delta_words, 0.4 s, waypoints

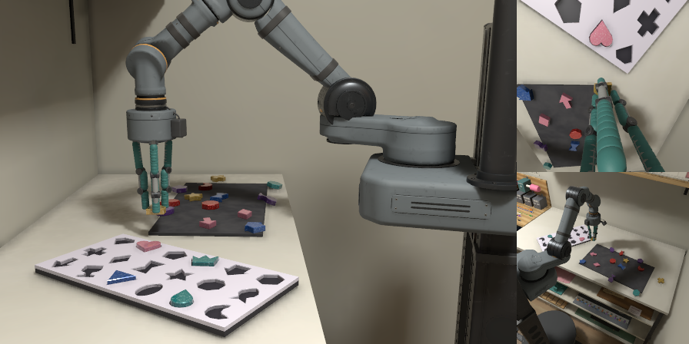R -217 299 1107, 1 100 0, -73 0 -68, 30. Base. Camera 1197, 0 20 98, 100 0 0

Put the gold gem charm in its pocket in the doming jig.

R left 50 down 10 near 60 ccw 11 close 10 B500500500
